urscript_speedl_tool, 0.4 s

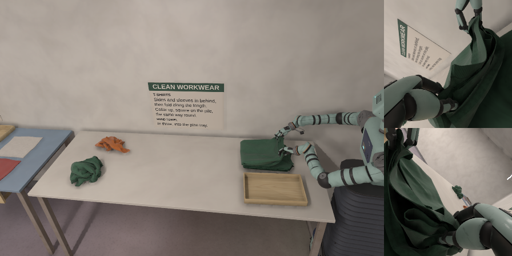R 569 1337 1816, -37 93 2, -90 -35 -24, 2, tips 16 44 103, 19 59 106, 4 59 105. L 545 1337 1607, -34 93 11, 66 32 -68, 0, tips 22 -49 101, 19 -62 105, 4 -55 104. Base. Camera 1449, -3 55 83, 100 6 0

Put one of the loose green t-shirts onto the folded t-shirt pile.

speedl(in_tool([0.023, -0.072, 0.042, 0.08, 0.03, 0.00]), a=5) # right
rq_move(255) # right
set_thumb([0.000, 0.000, 0.000]) # right
set_index([0.000, 0.000, 0.000]) # right
set_middle([0.000, 0.000, 0.000]) # right
speedl(in_tool([0.043, 0.060, 0.043, -0.07, 0.04, 0.00]), a=5) # left
rq_move(255) # left
set_thumb([0.000, 0.000, 0.000]) # left
set_index([0.000, 0.000, 0.000]) # left
set_middle([0.000, 0.000, 0.000]) # left
set_base([0.000, 0.000, 0.000])
